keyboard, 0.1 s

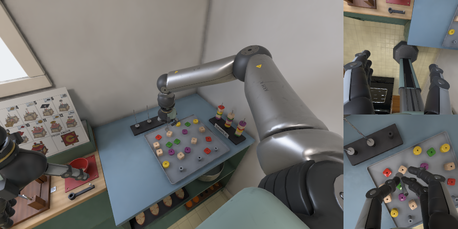R -24 574 583, -1 93 36, 98 -6 18, 0, tips 0 -10 145, 23 25 147, 0 8 146, -23 25 147. L -289 363 130, 0 100 0, 85 0 53, 126, tips 0 76 145, 23 -74 147, 0 -74 147, -23 -74 147. Base. Head -32 42. Camera 728, 0 67 74, 100 0 0

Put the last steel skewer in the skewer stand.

R> a7 f1 w21 q2
